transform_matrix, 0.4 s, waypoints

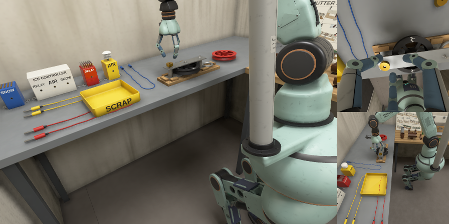R 466 174 920, 0 0 -100, -50 -87 0, 52, tips 0 -34 147, 29 17 147, -29 17 147. Base. Camera -373 559 1180, 78 -32 -53, -42 -90 -8
matrix: 0.865 -0.501 -0.002 0.466 -0.501 -0.865 -0.003 0.174 0.000 0.004 -1.000 0.920; gripper: 0.052; thumb: 0.000 -0.034 0.147; index: 0.029 0.017 0.147; middle: -0.029 0.017 0.147
base: 0.000 0.000 0.000

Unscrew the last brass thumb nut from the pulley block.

matrix: 0.644 -0.765 -0.008 0.439 -0.765 -0.645 0.003 0.199 -0.007 0.005 -1.000 0.916; index: 0.030 0.017 0.147
